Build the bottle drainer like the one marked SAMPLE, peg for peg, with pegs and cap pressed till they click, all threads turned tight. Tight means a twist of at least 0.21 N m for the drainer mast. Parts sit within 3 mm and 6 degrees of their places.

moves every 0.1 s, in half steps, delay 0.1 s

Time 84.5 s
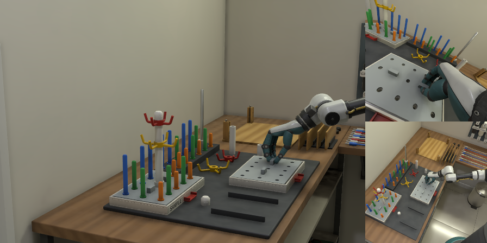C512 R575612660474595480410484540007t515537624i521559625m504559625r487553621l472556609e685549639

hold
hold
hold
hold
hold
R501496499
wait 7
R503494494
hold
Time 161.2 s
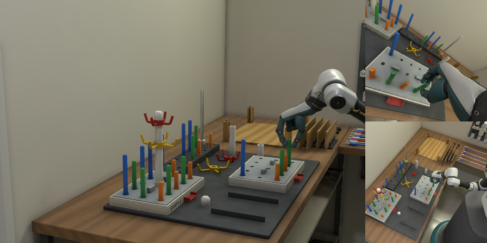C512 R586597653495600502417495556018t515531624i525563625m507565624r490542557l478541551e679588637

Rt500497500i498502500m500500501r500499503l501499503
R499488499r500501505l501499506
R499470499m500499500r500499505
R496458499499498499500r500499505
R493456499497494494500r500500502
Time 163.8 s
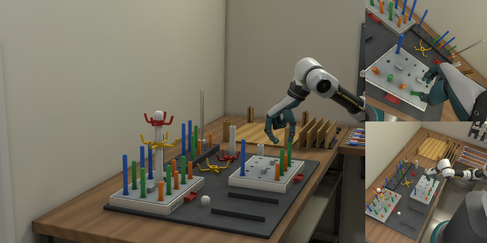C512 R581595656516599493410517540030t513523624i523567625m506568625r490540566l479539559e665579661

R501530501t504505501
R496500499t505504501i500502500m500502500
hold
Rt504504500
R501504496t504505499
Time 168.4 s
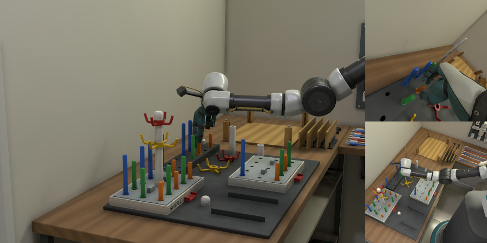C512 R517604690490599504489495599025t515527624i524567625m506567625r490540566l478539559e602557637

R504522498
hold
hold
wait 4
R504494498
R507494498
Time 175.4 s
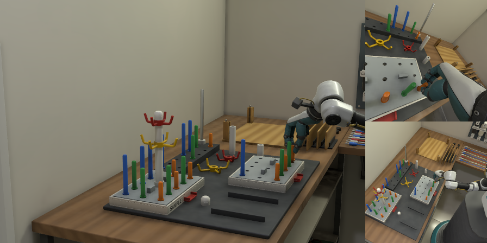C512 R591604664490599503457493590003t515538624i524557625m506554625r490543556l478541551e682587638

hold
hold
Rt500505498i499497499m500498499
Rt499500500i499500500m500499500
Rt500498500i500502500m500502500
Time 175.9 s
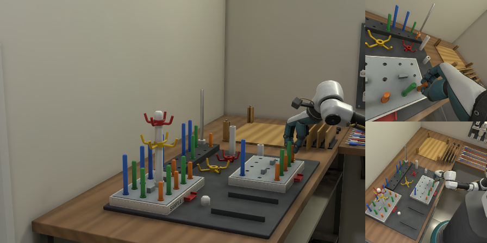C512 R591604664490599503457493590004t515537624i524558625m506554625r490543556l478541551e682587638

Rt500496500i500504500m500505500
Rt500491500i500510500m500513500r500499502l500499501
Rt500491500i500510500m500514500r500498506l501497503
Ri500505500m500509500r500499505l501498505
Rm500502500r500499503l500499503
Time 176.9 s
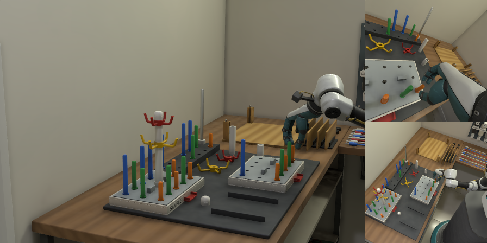C512 R591599665490600502456494590027t515526625i524568625m506568625r490541563l478540558e680587640

R484488517484484482500r500500502
R484498520482482478500
R485502519484482479500r500499502
R489502512487486485500
R492500506491490489500
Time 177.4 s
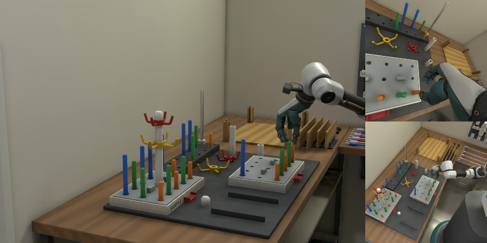C512 R588598669507599489444513582027t515526625i524568626m506568625r490540566l478539559e674576665

hold
R497496497499498499500
R498498496
hold
hold
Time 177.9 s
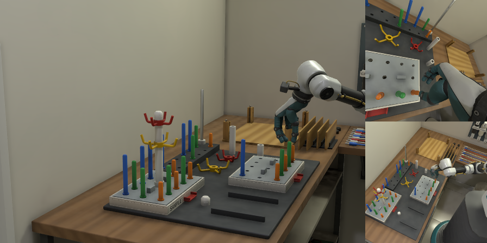C512 R588598670510598486442517580027t515526625i524568626m506568625r490540566l478539559e673570673

hold
R496504496
R493510496
R494514495
R496514496
R500514497
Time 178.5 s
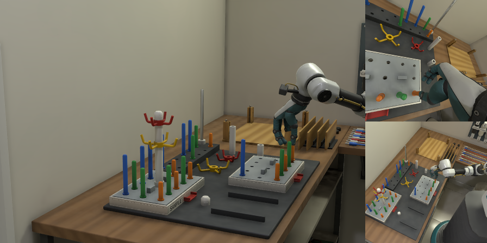C512 R587600669510599486442517580028t515525625i524568626m506568625r490540566l478539559e672573670

R501518499
R503524500t501502500
R501528499
R501528499t502503499
R501532499
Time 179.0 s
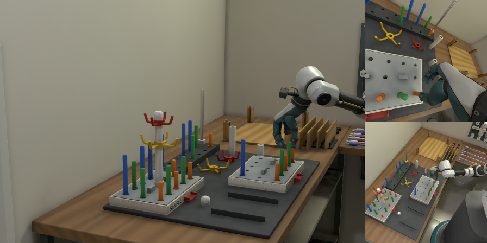C512 R587602669510599486442517580029t513523624i524568626m506568625r490540566l478539559e673574668

R503534500t504505500
R503528500t504506500
R503510500t505507501
R503494500t506507501
R501490499t506507501
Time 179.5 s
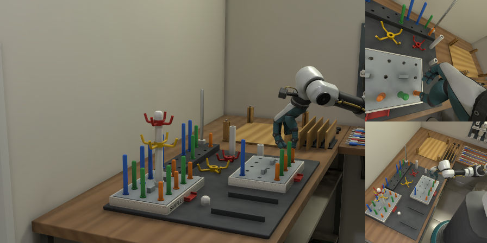C512 R587602669511598485442519580028t514524625i524568626m506568625r490540566l478539559e672574669

Rt505507500
R501496496t503507499
hold
hold
R496486499t501503499
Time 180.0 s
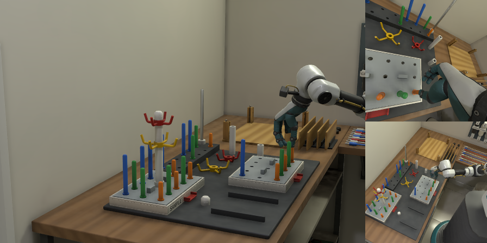C512 R588601669510598486442517580024t517529625i524568626m506568625r490540566l478539559e673574669

R492476503t500502499
R479476513501504501500t498498500
R463486528501510501500t497496500
R440492545502520504500t498496501
R422492562504528507500t499497500
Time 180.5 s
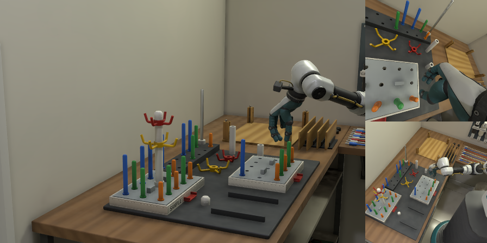C512 R581597675508599486448516584025t516528624i524568626m506568625r490540566l478539559e665572672

R411488570507534507500
R409482573507536507500
R409472570509538508500
R411464570512538511500
R410466569514532511500
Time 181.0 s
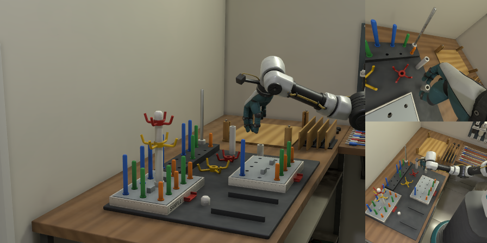C512 R560593691499599490472510596026t515526624i524568626m506568625r490540566l478539559e645574664

R408478568516524509500
R408502565514516508500
R410522563512508508500
R421536557510504507500
R433540547510504507500
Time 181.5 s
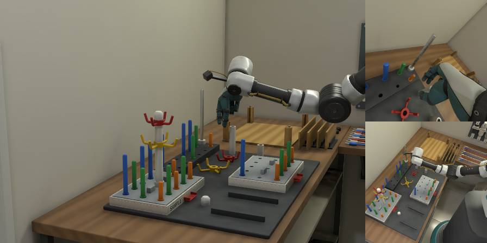C512 R535595710491600500487498599026t515526624i524568626m506568625r490540566l478539559e616564655

R457542531
R478540515504504504500
R494538503
R501538499
R503524497
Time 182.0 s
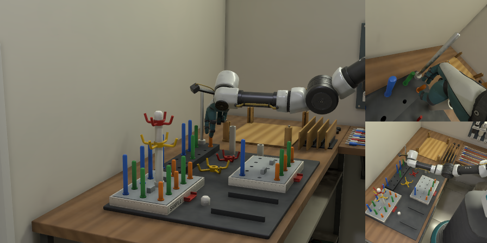C512 R528604715489599504490495599026t515526624i524568626m506568625r490540566l478539559e609559652

hold
R501496499
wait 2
R503496497
hold
R506496497
R507494498
hold
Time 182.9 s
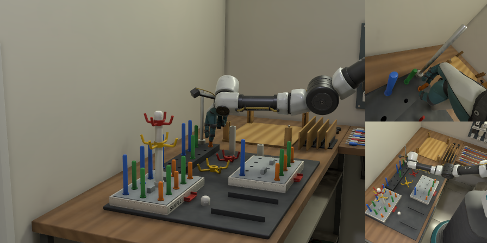C512 R528607715489599504490495599026t515526624i524568626m506568625r490540566l478539559e609559651

hold
hold
Rt500504500i500493499m501496500
hold
Rt500504500m500496500
R503496497t500503500i500496500m500496500
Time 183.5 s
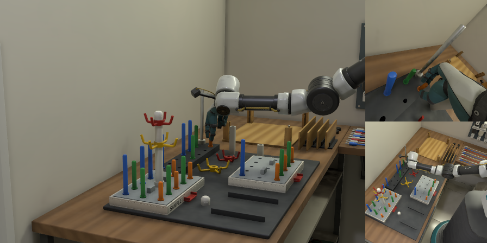C512 R529607715489599504490495599018t515530624i524562625m507564625r490540566l478539559e610559652

Rt500503500i500497500m500496500
Rt500503500i500496500m500496500
Rt499504500i500496500m500496500
Rt499504500m500496500
Rt500504500
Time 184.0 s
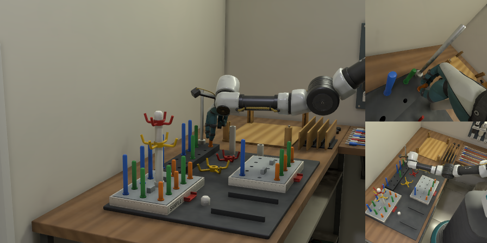C512 R529607715489599504490495599008t515534624i524556625m506558625r490540566l478539559e610559652

Rt500502500m500499500
Rt501508497i499497499m500497498r500501498l501500499
Rt501514495i498494498m499494497r500500497l501500497
R503488497t502515494i498493497m499493496
R503468497t501514495i498491497m499492497r500500497
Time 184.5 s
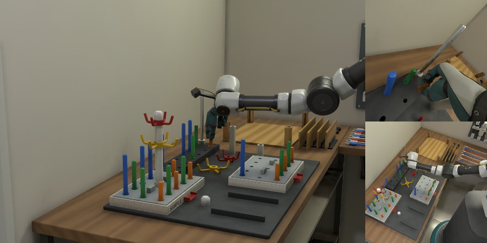C512 R529607715489599504490495599004t515538623i524555625m506557625r491540564l479539557e610559652

R508452491500498500500t501509497i499494498m500494498r500500497l501501498
R521450475500492500500l501501498
R538456454500490500500r500500497l500500498
R558462433500492500500t500511497m500494497l500500498
R569464422500494500500t501513495i498493497m500493496r499500497l500500498
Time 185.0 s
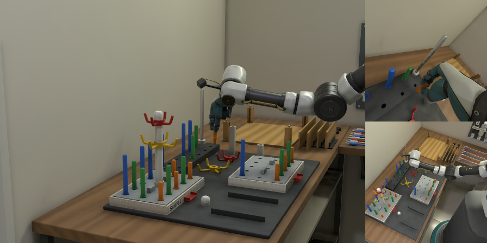C512 R535596707488599504485495599004t515537624i524554625m506557625r491540560l479540554e619567653

R578464417500490500500t501514495m500492496l500501498
R584466420499484499500r500501498
R593474425500476497500l500501499
R596486428500472497500r500501499l500501499
R596502428499472499500
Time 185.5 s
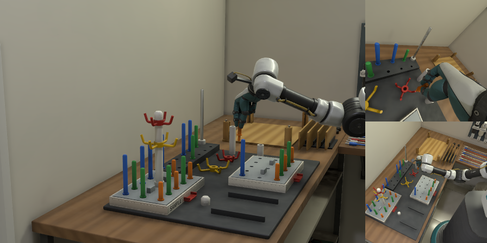C512 R556590688488599503470494595003t515537624i523554625m507557625r490541557l478541552e642578656

R594510427499476499500
R589516427500482500500t500514495r500501499
R579518431500488500500
R561518445
R539518462499498499500r499502499
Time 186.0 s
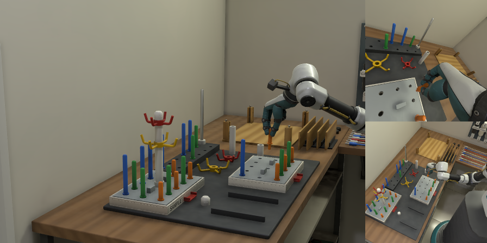C512 R576594673488599501457494590003t515537624i523554625m507557625r490542556l478542551e663583653

R518524481t500513496i499494498
R504524493t500509497i499496499m499494498
R500516497
hold
Rm500494497
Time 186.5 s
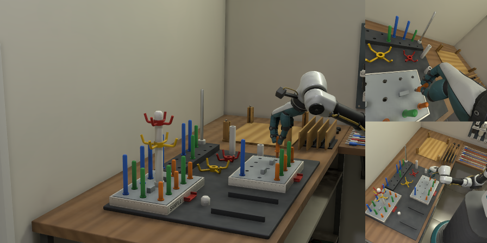C512 R580599669488599500457495590004t515537624i524555625m506557625r490543556l478542551e670586647

hold
hold
hold
hold
R496498499
hold
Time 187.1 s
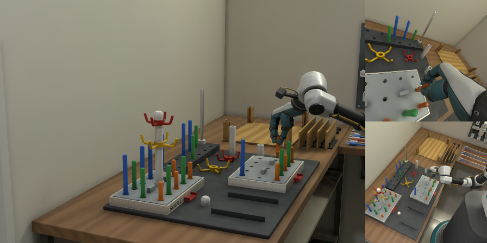C512 R580599669489599500457495590004t515537624i524554625m506556625r490543556l478542551e670586647

R496498499
hold
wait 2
R496500499
R494502500
R494504500
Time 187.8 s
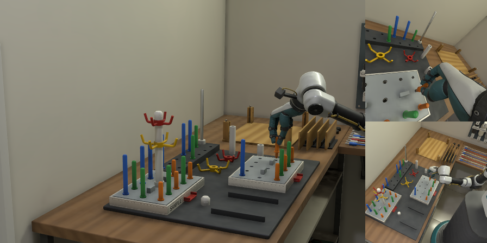C512 R579599670489599500457495590004t515537624i524554625m506556625r490543556l478542551e669586647

hold
R500506497
R500510497
R500520497
R498524496501500499500
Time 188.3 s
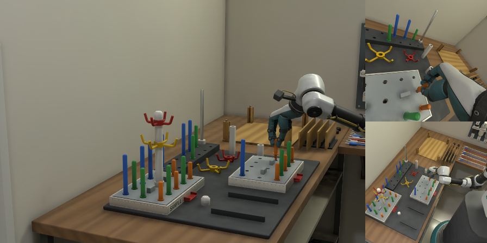C512 R579602670489599500457495590004t515537624i524554625m506556625r490543556l478542551e670586647

hold
R500506497501500499500t499511496i499495498
Rt499512496i499494498m499493497
Rt500514495i499494497m499492496
R500498497
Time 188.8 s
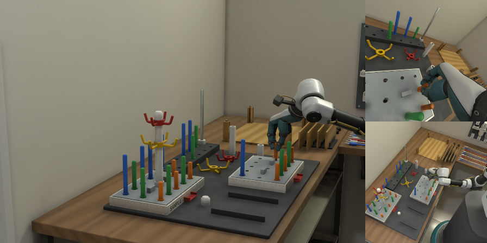C512 R579604670489599501456494590003t514537624i524554625m506557625r490543556l478542551e670586645

Rt500514495m500491496
hold
Rt500507498i499497499m500495498
Rt499500500i500500501m499500500
R497496497t500498500i500502500m500502500
Rt500496500i500504500m500504500
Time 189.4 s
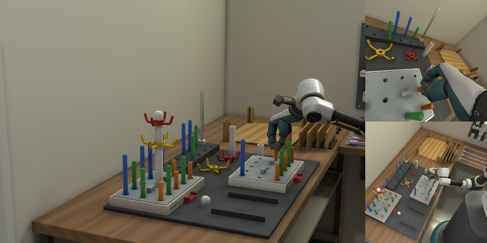C512 R579604670489599501456494590005t514536624i524555625m505558625r490543556l478542551e670586645

Rt500491500i501511500m500510500r500499502l500499502
Rt500490500i501513500m500511500r501497503l500499504
Rt501494500i500509500m500506500r500499505l500499503
Rr500499503l501499505
Rm501499500r500501505
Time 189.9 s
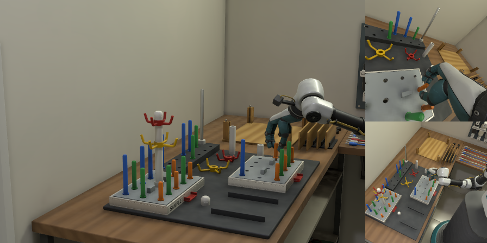C512 R578604670489599501456494590026t515527624i525567625m506568625r490541560l478540555e670586645

Rr500499505l501499504
R501488499
R501470499r500500502
R499458499499498499500r500500501
R494458503496494493500
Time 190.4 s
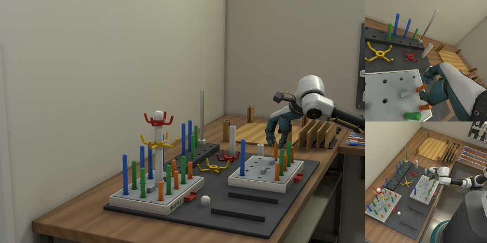C512 R579600670489599501456495590026t515527624i524568625m507567625r490541565l479539559e668586647

R490470510491490489500
R486488517487484482500
R485500519484482479500
R485502519484482479500
R488500513487486485500
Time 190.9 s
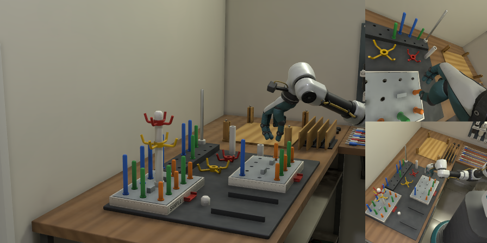C512 R576597673502600491447509584026t515527624i524568625m507567625r490540566l479539559e663580661

R493498507493490490500
R497498500497494494500
hold
hold
R499498499
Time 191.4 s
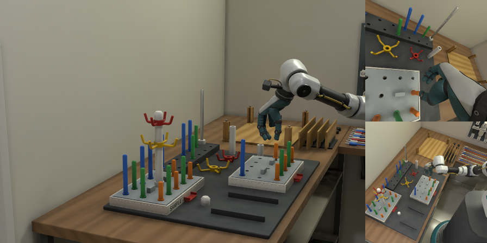C512 R575597675510599486442517580026t515527624i524568625m507567625r490540566l479539559e660575668

hold
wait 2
R500510497
R500522497
R500526497
R500522497
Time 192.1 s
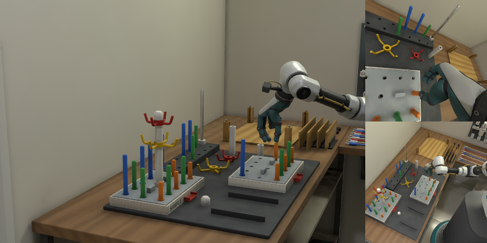C512 R575600675510599486442517580026t515526624i524568625m507567625r490540566l479539559e661576667

R500524497t500500501
R500530497
R500530500
R501532499t502503500
R503534500t503504500
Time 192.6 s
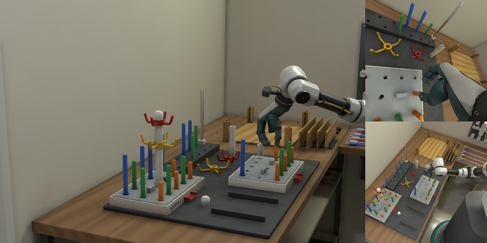C512 R575602675509599486442517580029t513523624i524568625m507567625r490540566l479539559e661576665

R503530500
R503512500t504505501
R503494500t504506501
R501490499t503506501
Rt503506500
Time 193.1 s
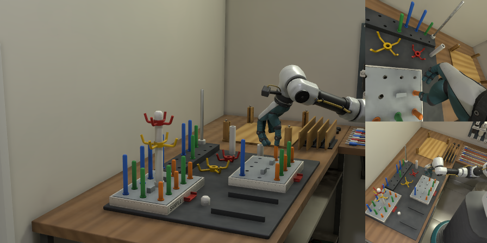C512 R575601675511598485442518580028t515524625i524568625m507567625r490540566l479539559e661576667

Rt502506499
hold
Rt501505499
R497494497t500503499
R491480497500496500500
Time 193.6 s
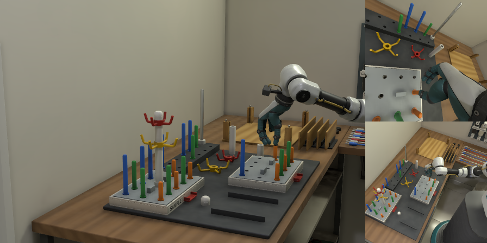C512 R575601675510599486442517580024t517528625i524568625m507567625r490540566l479539559e661576666

R474468492500492500500
R444464483501488501500t499497500
R414470474503486503500t498496500
R396470467504488504500
R390470468506490503500t499498500
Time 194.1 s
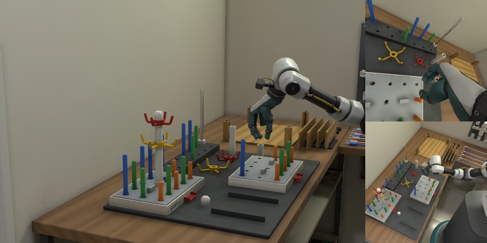C512 R566595673510599487436516575024t516528624i524568625m507567625r490540566l479539559e649579658

R389470469506494503500
R390472473504496504500
R392472477506498505500
R392470480507500507500
R391470485509502508500
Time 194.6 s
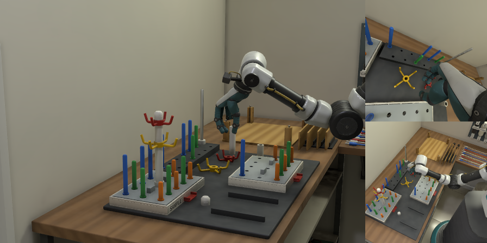C512 R537589666508599491432512572026t515526624i524568625m507567625r490540566l479539559e620574638

R389474486509500511500
R391482482509494511500
R393488470509484511500
R396492462509476511500
R401498456507472510500
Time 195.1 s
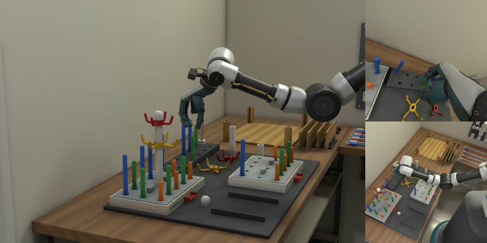C512 R509584661502600499428502569026t515526624i524568625m507567625r490540566l479539559e601558628

R411502457506474508500
R431508465503482508500
R460520478
R486532492500502503500
R499536499
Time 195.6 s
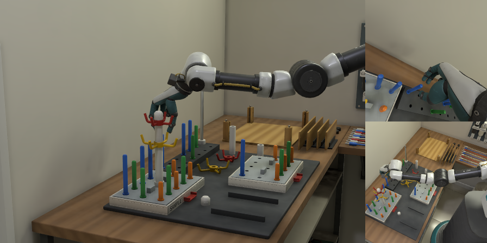C512 R488586651496600503417496555026t515526624i524568625m507567625r490540566l479539559e590540622

R503530500
R504516498
R504504498
hold
hold
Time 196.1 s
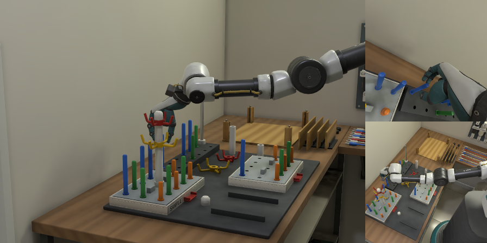C512 R488592652496600503418495556026t515526624i524568625m507567625r490540566l479539559e590540622

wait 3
R507494498
R508494500
R507494498
hold
hold
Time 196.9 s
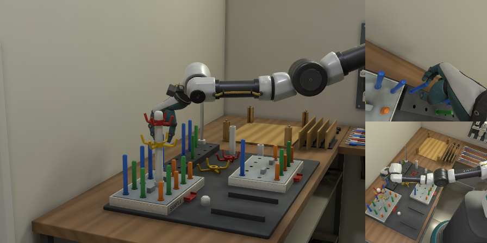C512 R489592652496600503418495557026t515526624i524568625m507567625r490540566l479539559e590541622

hold
Rt500505500i499497500m500496500
hold
Ri500497500m500496500
Rt500504500i500497500m500495500
R504496498t500503500i500497500
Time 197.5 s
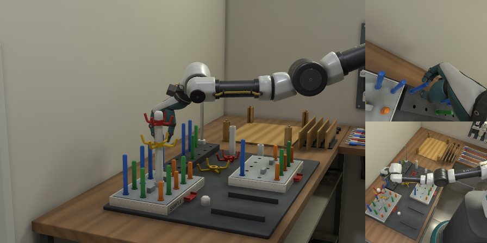C512 R489592652496600503418495557017t515531624i524564625m507562625r490540566l479539559e590541622

Rt500504500i500497500m500495500
Rt500504500i500497500m500495500
Rt500504500i500497500
Ri500497500
Rt500499500i500497501
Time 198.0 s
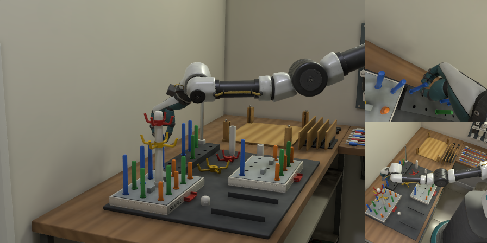C512 R489592652496600503418495557007t515536624i524560625m507556625r490540566l479539559e590541622

Rt500499500i500496500
Rt500506498i500499499m500497499
Rt501512496i499498498m499495498r500500497l500500498
Rt501514495i499498498l501500497
R503492497t501511497i499496499m499495498r500500497
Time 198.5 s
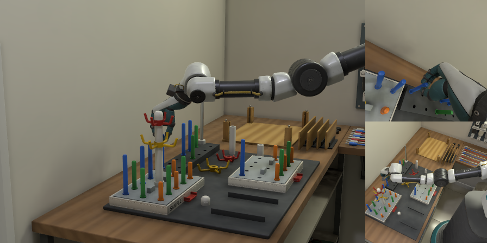C512 R489592652496600503418495557003t515539623i524560625m506554625r490540563l479539557e590541622

R503474497i499494498m500496498r500500497l501501497
R506458497t501508498i499493498
R517456505i498492497r500500497l500500498
R534466513t501509497r500500497l500500498
R560472527500510500500
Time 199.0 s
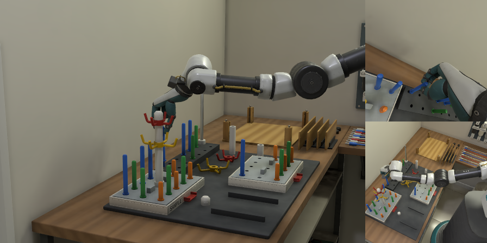C512 R491585653496600503418495557002t515539624i523560625m506553624r490540559l479540554e592546623

R582476536500522500500t501510497r500501498l500501498
R599480541500530500500t501512496i499491498m500496499r500501498l500501498
R604482544500530500500t501514495i499490497m500496498
R609482545m500495498r499501499l500501499
R609484542501504499500i498489496
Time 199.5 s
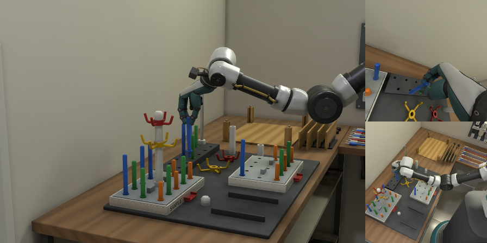C512 R514580664495600503430495572002t515540624i524559625m506553624r490541557l478541551e606564629

R611490537501488499500r499501499
R614494528501476499500
R615496521500474497500
R616496517499484499500t501512496i498491497m500496498r500501500
R618498515499496499500
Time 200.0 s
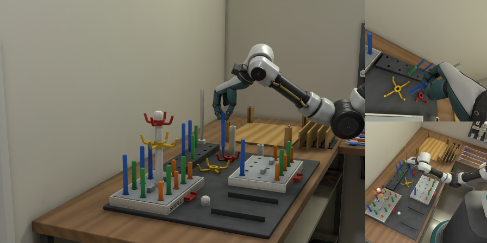C512 R543579671495600503421494561002t515539624i524559625m506553624r490542556l478542551e630577648

R616500514500504500500t501511496m500497499
R606502513500512500500t501510496
R594504512499518499500t500510497i498493498m499498499
R560514507500516497500t500509497
R527522501500510497500i498492497
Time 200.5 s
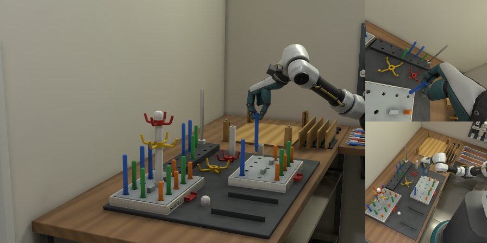C512 R566580675495600504426494567002t515539624i524559626m506553625r490543556l478542551e653576665

R503520497t501507498i499493497m500499499
R497508497500502500500t501505499i499494498m501500500
Rt501506498m500499500
Rt501508497i498493498m500498499
Rt501507498i498494498m500498499
